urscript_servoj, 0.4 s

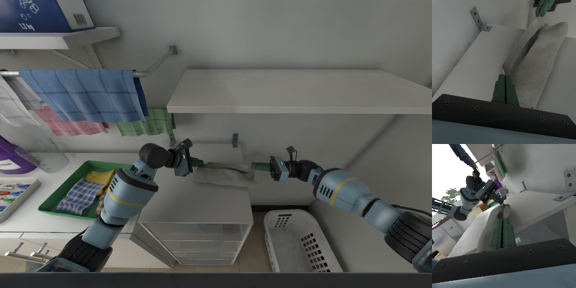R joints 62 42 -64 67 -18 62 -97, 533 -161 918, 12 99 0, 96 -12 -25, 2. L joints 45 16 -25 101 48 -74 131, 544 67 922, 40 -63 -67, -92 -25 -31, 1. Torso joints 473. Base. Head 0 43. Camera 151 0 1399, 73 0 -68, 0 -100 0
servoj([1.0788, 0.7269, -1.1230, 1.1722, -0.3083, 1.0858, -1.6957]) # right
rq_move(251) # right
servoj([0.7867, 0.2819, -0.4420, 1.7676, 0.8460, -1.2983, 2.2945]) # left
rq_move(252) # left
set_torso([0.473])
set_base([0.000, 0.000, 0.0000])
set_head([0.0005, 0.7489])

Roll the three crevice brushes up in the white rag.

servoj([1.0394, 0.7391, -1.0700, 1.2156, -0.3498, 1.0752, -1.8718]) # right
rq_move(248) # right
servoj([0.7530, 0.2925, -0.4418, 1.8156, 0.8201, -1.2671, 2.2845]) # left
rq_move(253) # left
set_head([-0.0015, 0.7485])
